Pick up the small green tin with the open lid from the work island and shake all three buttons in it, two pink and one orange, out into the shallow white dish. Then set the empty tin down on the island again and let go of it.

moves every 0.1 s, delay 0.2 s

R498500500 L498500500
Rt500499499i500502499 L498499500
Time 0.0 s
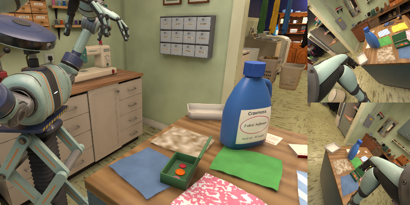C520 R450506410500600499600500496096t515488623i521606624m504606625r487607622e388512360 L455515493500600500400500503096t515512623i521394624m504394625r487393622e407500567

Rt500492497i500509496m500505498r500503499
Rt498485492i500513492m500514492r500510495
Rt499481488i500520487m500516489r500513491
Rt499484487i500517486m500514488r500519485
Rt501491491m500511490r500514489
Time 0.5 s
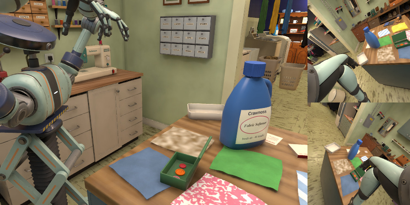C520 R450506410500600499600500496096t515480620i521613621m504613622r487611620e388512360 L455515493500600500400500503096t515512623i521394624m504394625r487393622e407500567

Rt501496495m500508494r500509492
Rm500504497
Rt500501500i500499501m500501500r501500500
R499500500502500500500t500503503i500496503m500496503r500497504
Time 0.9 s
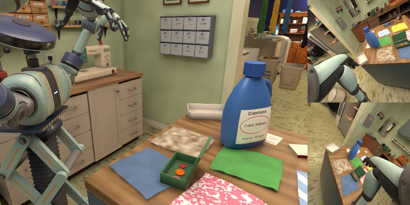C520 R450506410500600499600500496096t515464607i521629608m504629609r487629606e388512360 L455515493500600500400500503096t515512623i521394624m504394625r487393622e407500567

R501502499505501501500t500505504m500498501
R504505498510502502500t500500501i500498501m500499501r500499501
R508507497516503504500t500501500r500499500
R511511495523504506500t500507504i500495503m500497502
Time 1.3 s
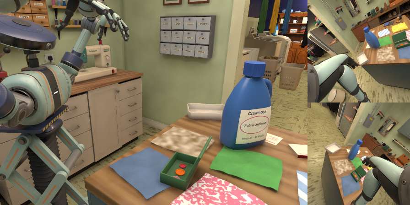C520 R451506410500600502600501496096t515467609i521626610m504628610r488628608e389513360 L455515493500600500400500503096t515512623i521394624m504394625r487393622e407500567

R514513493529505508500t500500501i500500501m500499502
R515515491533506509500t500502502i500499501m500499501
R516516490534506511500t500508505i500495503m500496502e509530483
R516517490533507512500t500498499i500501499m500499500e507530484
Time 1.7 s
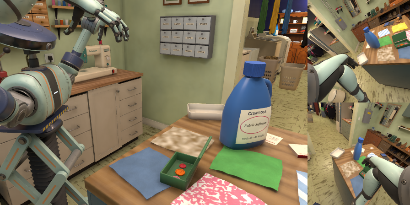C520 R455511409492594533599511492096t515471612i521623612m504626612r488627608e391521354 L455515493500600500400500503096t515512623i521394624m504394625r487393622e407500567

R516516491533507513500e507530486
R516517491534507513500m500502499e506532486
R517520491533508513500e503533487
R517521491532508514500e501531489
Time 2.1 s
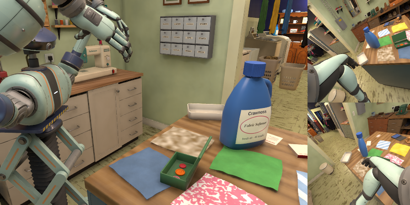C520 R464517407482560578594535494096t515469611i521625611m504625612r488627608e391539343 L455515493500600500400500503096t515512623i521394624m504394625r487393622e407500567

R517521491532508514500e500529491
R516521492533509514500e498528492
R515522493532510515500e496526493
R515522494532510515500e497522495
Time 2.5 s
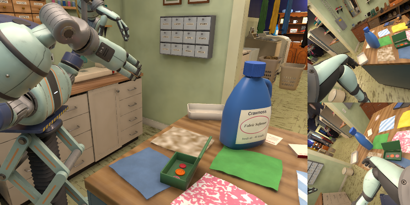C520 R472525404485514598584554505096t515468610i521625611m504626612r488627608e387553338 L455515493500600500400500503096t515512623i521394624m504394625r487393622e407500567

R514520495531511515500
R514520496531512515500
R513517497530512516500
R513516497529513517500
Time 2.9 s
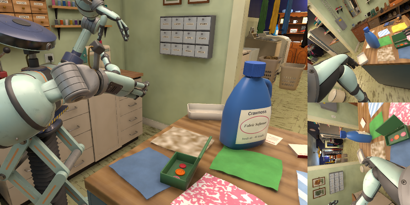C520 R479531402500471596574564520096t515468610i521625611m504626612r488627608e382561335 L455515493500600500400500503096t515512623i521394624m504394625r487393622e407500567

R513514497528514517500
R512513496528514518500
R512511497527514519500
R510509497523512518500
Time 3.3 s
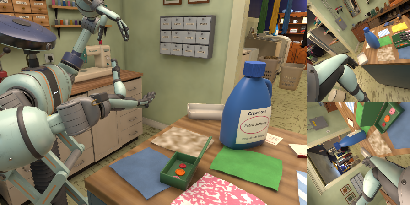C520 R486537399527437573563569536096t515468610i521625611m504626612r488627608e376567334 L455515493500600500400500503096t515512623i521394624m504394625r487393622e407500567

R507507498517509514500
R505505498513507512500
R504505498512506511500
R503504499510505510500
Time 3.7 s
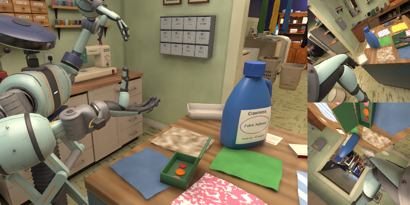C520 R492541397554428543553569550096t515468610i521625611m504626612r488627608e375569334 L455515493500600500400500503096t515512623i521394624m504394625r487393622e407500567

R502503500508504508500
R501501500506503505500e516506502 Le508503497
R500502500505502504500
R500504499505503505500
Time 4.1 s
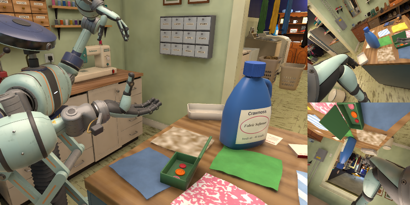C520 R495544396568432527546568557096t515468610i521625611m504626612r488627608e376570334 L455515493500600500400500503096t515512623i521394624m504394625r487393622e407500567

R500503499505503505500
R500502500505503504500e516508502 Le508503497
R500502501505502504500
R500504500505503505500
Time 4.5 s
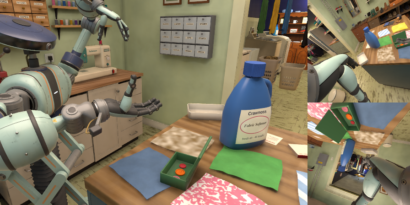C520 R496545396573435520544568559096t515468610i521625611m504626612r488627608e376570334 L455515493500600500400500503096t515512623i521394624m504394625r487393622e407500567

R500502500505503504500
R501504500507504506500
R504508500514507514500
R507511499520511521500
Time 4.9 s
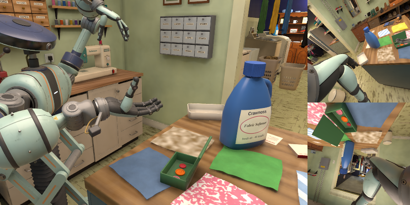C520 R498546395578439512542566563096t515468610i521625611m504626612r488627608e378572334 L455515493500600500400500503096t515512623i521394624m504394625r487393622e407500567

R508513499523512525500
R508512499524512526500
R508510498523513526500
R508509496522513526500
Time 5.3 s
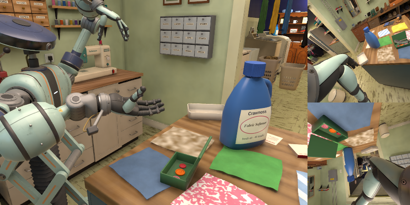C520 R502551394592462489534559573096t515468610i521625611m504626612r488627608e384573335 L455515493500600500400500503096t515512623i521394624m504394625r487393622e407500567

R508509495522513526500
R508508495523513526500
R508508495522513526500
R508508494522513526500
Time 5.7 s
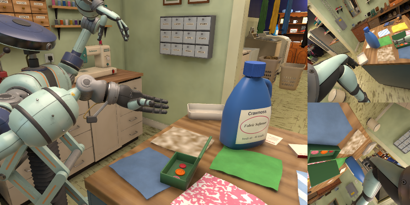C520 R506558391593512464528542586096t515468610i521625611m504626612r488627608e400572340 L455515493500600500400500503096t515512623i521394624m504394625r487393622e407500567

R509509493522512526500
R509510493522512526500
R508510493522512526500
R508511493522511526500
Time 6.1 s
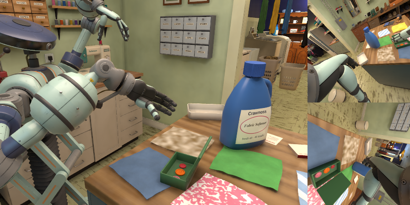C520 R510564388572557460531524592096t515468610i521625611m504626612r488627608e413569346 L455515493500600500400500503096t515512623i521394624m504394625r487393622e406500567

R507512494522510526500
R506513495521509524500
R504511497518508520500
R502508498514506515500
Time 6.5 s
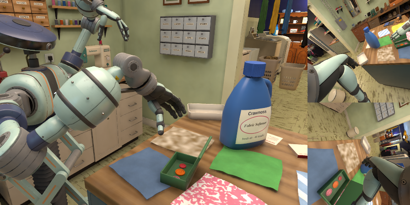C520 R513570386542587473538510592096t515468610i521625611m504626612r488627608e420568352 L455515493500600500400500503096t515512623i521394624m504394625r487393622e406500567

R500505499509504510500
R499503499505502506500
hold
hold
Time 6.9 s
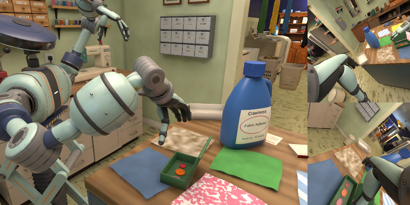C520 R514574386518598490545501589096t515468610i521625611m504626612r488627608e426567357 L455515493500600500400500503096t515512623i521394624m504394625r487393622e406500567

R498499501500500500500
hold
R499501500
R500508499
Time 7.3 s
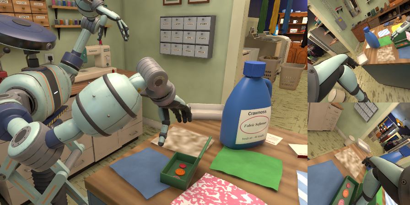C520 R514575386515599492545500589096t515468610i521625611m504626612r488627608e427567357 L455515493500600500400500503096t515512623i521394624m504394625r487393622e406500567

R502518498
R504531496
R505540495501501500500
R505543496e503517504
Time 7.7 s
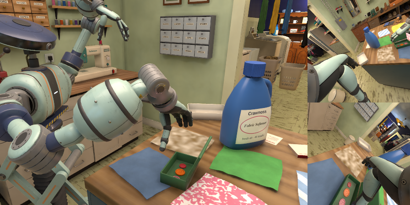C520 R515580385515598492545500589096t515468610i521625611m504626612r488627608e427569357 L455515493500600500400500503096t515512623i521394624m504394625r487393622e406500567

R504539496
R502531497
R501522499500500499500
R500514500
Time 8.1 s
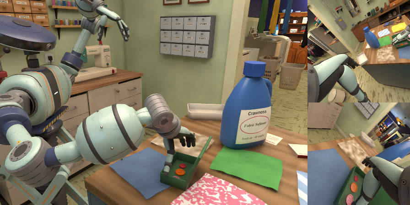C520 R518598383515599492546500589096t515468610i521625611m504626612r488627608e424578355 L455515493500600500400500503096t515512623i521394624m504394625r487393622e406500567

R499507500
R499503500
hold
Rt501501500
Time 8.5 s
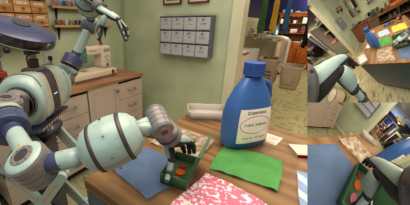C520 R518602383516598492546500589096t514467610i521625611m504626612r488627608e424579355 L454515493500600500400500503096t515512623i521394624m504394625r487393622e406500567

hold
Rt501502501i500499501m500498502r500498502
Rt501502501i500495504m500494504r500495505
Ri500492507m500491507r500492507
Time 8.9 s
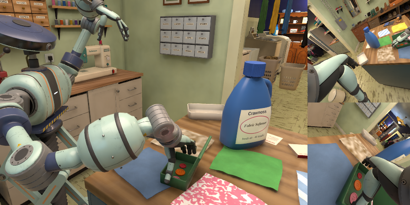C520 R519602383515598491546500589096t515465608i521625611m504626612r488627608e424579355 L455515493500600500400500503096t515512623i521394624m504394625r487393622e406500567

R498502501i500490507m500490507r500490507
Rt501501501i500489507m500490507r500489507
Ri500489507m500489507r500489506
Rt501505504i500497502m500500499r500496502
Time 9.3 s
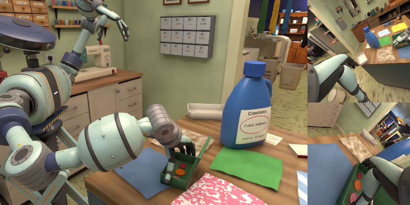C520 R518602383515598491546501589096t514465608i521614619m504614621r488615617e424579355 L454515493500600500400500503096t515512623i521394624m504394625r487393622e406500567

Rt501506504i500498499
R498502498i500496500
R498499499
R499493501i500499500
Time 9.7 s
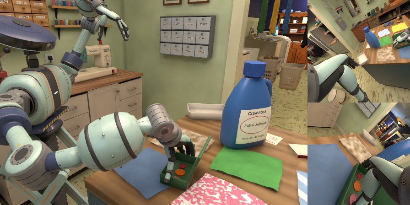C520 R518602383515598492546500589096t514465608i521613620m504613620r488611619e424579355 L454515493500600500400500503096t515512623i521394624m504394625r487393622e406500567

R499483502
R498475501t500503502i500498501
R497475501t500503502m500499501
R497481500t500503502i500498501r500499501
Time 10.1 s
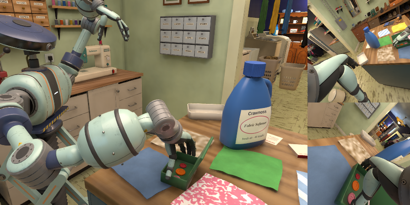C520 R519596383515599492546500589096t515470611i521612620m504614620r488611619e425577356 L455515493500600500400500503096t515512623i521394624m504394625r487393622e406500567

R498490500t500496498i500503499m500502500r500501500
Rt500499501i500500501m500499502r500497502
Rt500503503i500498502m500496503r500496502
Rt500508505i500495503m500495503r500496502
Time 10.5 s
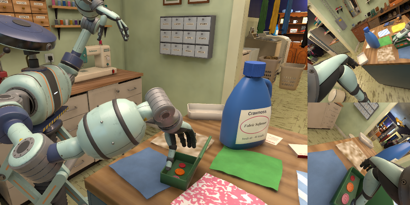C520 R519591383516598492546500589096t515470612i521613620m504614621r488611620e426575356 L454515493500600500400500503096t515512623i521394624m504394625r487393622e406500567

Rt500510506i500494503m500494503
Rt500510506
Rt500510506m500497501
Rt500516504i500489504m500493501
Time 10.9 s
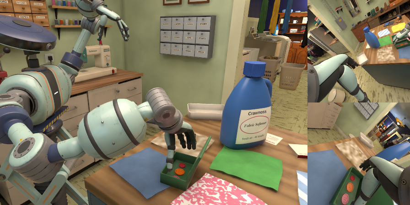C520 R519591383515598492546500589096t515479619i521608623m504608625r488607622e426575357 L455515493500600500400500503096t515512623i521394624m504394625r487393622e406500567

Rt500502501i500500501m500499500
Rt500495498i500505498m500505498r500503498
R497499501t500489496i500512495m500510496r500507496 L498500500
Rt500490495i500516492m500511494r500509495
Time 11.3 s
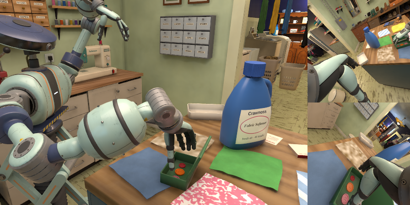C520 R519592383515598492546500589096t515489623i521602625m504604625r488607622e426575357 L455515493500600500400500503096t515512623i521394624m504394625r487393622e406500567

Rt500491494i500514492m500511493r500509494
Rt500492495i500513492m500509494r500509494
Rt498495496i500510493
Rt500497498i501508494r500503498
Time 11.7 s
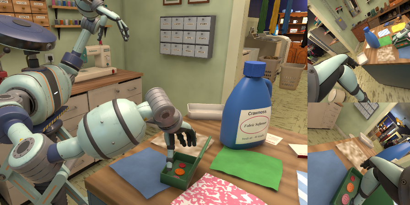C520 R518591383516598492546500589096t515475616i521617619m504620617r488619614e426575356 L455515493500600500400500503096t515512623i521394624m504394625r487393622e406500567

Ri501505495
hold
Rt500500499
Ri500498500
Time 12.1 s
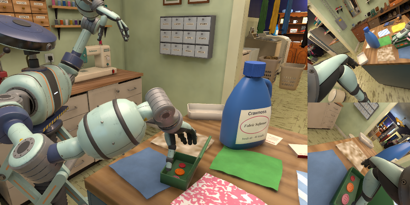C520 R518591383515598492546500589096t515473615i521623614m504622616r488622612e426575356 L455515493500600500400500503096t515512623i521394624m504394625r487393622e406500567

hold
R498500500
R498504500
R498510500
R498517500
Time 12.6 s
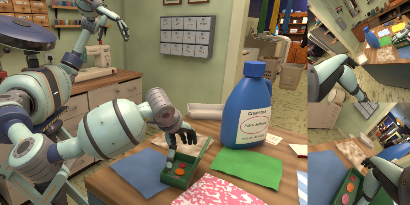C520 R519592383516598492546500589096t514473614i521621614m504622616r488622612e426575356 L455515493500600500400500503096t515512623i521394624m504394625r487393622e406500567

R498521500
R497520501
R497515501
R498510501t502500500
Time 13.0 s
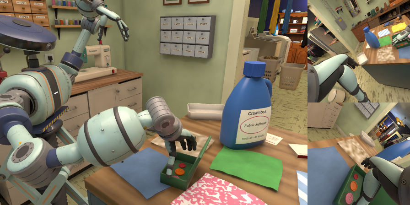C520 R519599383515599492546500589096t514473614i521621614m504622616r488622612e424579355 L455515493500600500400500503096t515512623i521394624m504394625r487393622e406500567

R498506501
hold
R499502500t502500500
R499502500
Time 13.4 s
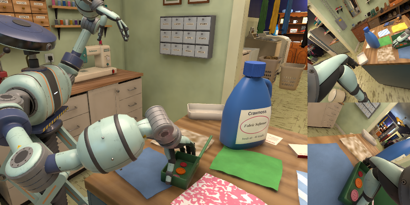C520 R518603383516598492546500589096t514473614i521621614m504622616r488622612e424581355 L454515493500600500400500503096t515512623i521394624m504394625r487393622e406500567

Rt503499500
R498502501500500500500t501500500m500498502r500497502
Rm500495504r500495504
Rm500494504r500495504
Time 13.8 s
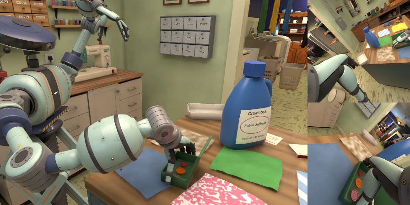C520 R518603383515598492546500589096t515472614i521621614m504621616r488621613e424580355 L454515493500600500400500503096t515512623i521394624m504394625r487393622e406500567

Rm500494504r500494504
Rm500494503r500494504
Rt501507504i500496502m500497500r500498501
Rt501522508i499488505m500493500r500497501
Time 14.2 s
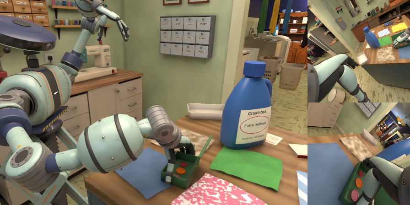C520 R518603383515598492546500589096t514473614i521621614m504615621r487615617e424580355 L454515493500600500400500503096t515512623i521394624m504394625r487393622e406500567

R498502500t502537510i499480507m500488501
Rt502540510i499480507m500486503r500493502
Rt501538509i500480507m501485503r501490503
Ri500480507m501484503r501491503
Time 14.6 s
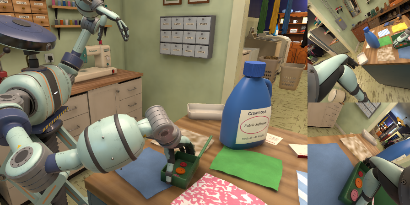C520 R518603383516598492546500589096t515479617i521617615m504615620r487615617e424580355 L454515493500600500400500503096t515512623i521394624m504394625r487393622e406500567

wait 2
R498501500
R498499500t499536507
R498495500
R498489500
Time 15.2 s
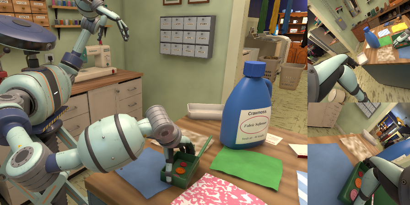C520 R518603383515598492546500589096t516480618i521616616m504614620r488614618e424580355 L454515493500600500400500503096t515512623i521394624m504394625r487393622e406500567

R498480500
R498475501
R498477501t497535507m501484503r501491503
R497483501
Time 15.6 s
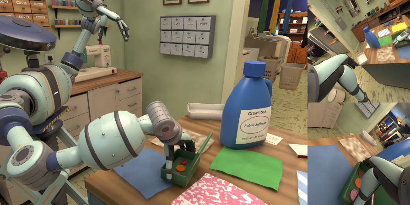C520 R519597383515599492546500589096t515480618i521615617m504614621r488614618e426577356 L455515493500600500400500503096t515512623i521394624m504394625r487393622e406500567

R498491500
R498496500
hold
hold
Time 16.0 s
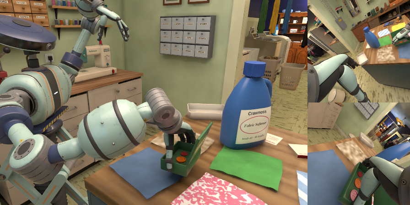C520 R518592383515598492546500589096t515480618i521615617m504614621r488613618e426576357 L455515493500600500400500503096t515512623i521394624m504394625r487393622e406500567

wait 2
R497499500
R496498500
hold
Rt498534507i500483506r500491503
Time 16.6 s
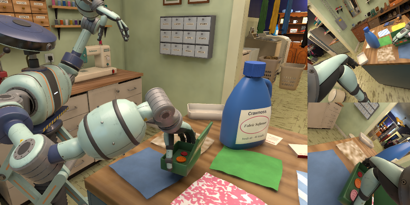C520 R518592383515598492546500589096t514480618i521615617m504614621r488613618e426575357 L455515493500600500400500503096t515512623i521394624m504394625r487393622e406500567

hold
hold
R497497507501502501500
R497495516501505504500
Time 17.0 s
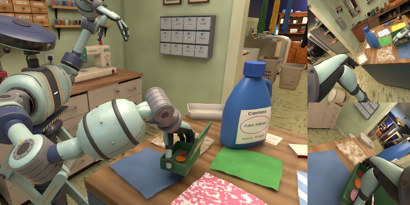C520 R518591383515598492546500589096t514479618i522615617m504613621r488613618e426575356 L455515493500600500400500503096t515512623i521394624m504394625r487393622e406500567

R496491529502508507500e517493517
R495487539504512509500e520490519
R495485545505514510500
R495486547505515511500
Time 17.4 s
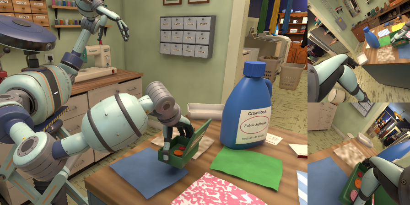C520 R517589391507600494554502584096t514479618i522615617m504613621r488613618e428574358 L455515493500600500400500503096t515512623i521394624m504394625r487393622e406500567

R497487547506515511500
R498488546507516510500
R500489546508516509500
R501489546508516509500t498533507i500484505m500484503r500490503
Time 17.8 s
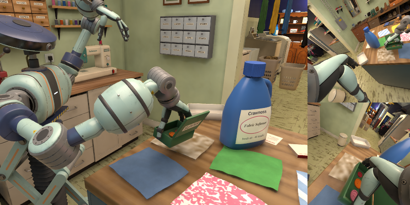C520 R515583414489599504572505569096t514479618i522615617m504613621r488613618e435571366 L455515493500600500400500503096t515512623i521394624m504394625r487393622e406500567

R502489545509515509500
R503490545509515509500e519495531
R505492543509516508500e517493529
R506493543510516507500
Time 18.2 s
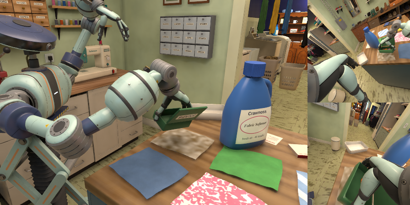C520 R516579433478596520585509552096t514479618i521615617m504613621r488613618e441569375 L455515493500600500400500503096t515512623i521394624m504394625r487393622e406500567

R507493542511516506500 L498499500
R508494541511516506500
R510495541511516505500
R511496541511515505500
